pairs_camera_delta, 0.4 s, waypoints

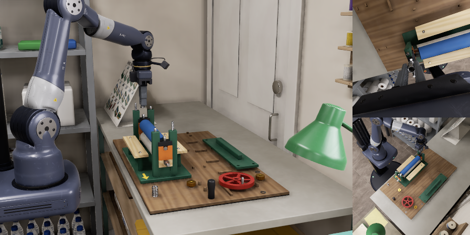R -123 -58 1587, 0 97 25, 28 24 -93, 18. Base. Camera 1415, -1 -97 -25

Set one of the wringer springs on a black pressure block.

position x=+0 y=+16 z=+5 rotation rx=-0.1 ry=+0.2 rz=-0.1 grip=-3 | base forward=+0 left=+0 turn_left=+0.0
